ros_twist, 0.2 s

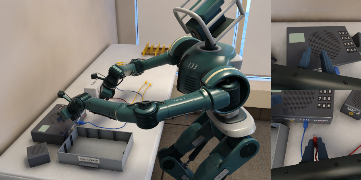R 535 -143 838, 53 -6 -85, -10 -99 1, 11. L 701 -61 845, 56 -53 -64, -69 -73 1, 26. Base. Camera 512 1042 1525, -13 -88 -46, -98 17 -4

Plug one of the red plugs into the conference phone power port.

right_twist: {linear: {x: 0.016, y: 0.006, z: -0.102}, angular: {x: 0.00, y: -0.02, z: -0.70}}
right_gripper: {position: 0.000}
left_twist: {linear: {x: 0.000, y: 0.000, z: 0.000}, angular: {x: 0.00, y: 0.00, z: 0.00}}
left_gripper: {position: 0.026}
cmd_vel: {linear: {x: 0.000, y: 0.000}, angular: {z: 0.00}}
